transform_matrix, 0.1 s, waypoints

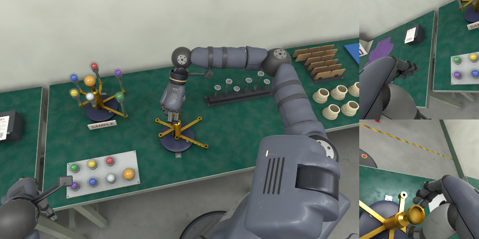R 501 -114 182, 0 -1 -100, -49 87 0, 36, tips 15 21 124, 24 72 125, 6 72 125, -9 40 65, -21 39 59. L 473 382 311, 0 0 -100, -100 0 0, 96, tips 15 12 123, 21 -106 124, 4 -106 125, -13 -107 122, -28 -104 102. Base. Camera 98 242 1008, 39 -36 -85, -67 -74 1
right matrix: -0.871 -0.491 0.000 0.501 -0.491 0.871 -0.005 -0.114 0.003 -0.004 -1.000 0.182; gripper: 0.036; thumb: 0.015 0.021 0.124; index: 0.024 0.072 0.125; middle: 0.006 0.072 0.125; ring: -0.009 0.040 0.065; little: -0.021 0.039 0.059
left matrix: 0.000 -1.000 -0.001 0.473 -1.000 0.000 0.000 0.382 0.000 0.001 -1.000 0.311; gripper: 0.096; thumb: 0.015 0.012 0.123; index: 0.021 -0.106 0.124; middle: 0.004 -0.106 0.125; ring: -0.013 -0.107 0.122; little: -0.028 -0.104 0.102
base: 0.000 0.000 0.000

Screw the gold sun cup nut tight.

right matrix: -0.872 -0.490 -0.003 0.502 -0.490 0.872 -0.007 -0.114 0.006 -0.004 -1.000 0.181; gripper: 0.027; thumb: 0.015 0.026 0.124; index: 0.024 0.068 0.125; middle: 0.006 0.067 0.125; little: -0.021 0.039 0.060
left matrix: 0.000 -1.000 0.000 0.473 -1.000 0.000 0.000 0.381 0.000 0.000 -1.000 0.311
base: 0.000 0.000 -0.001
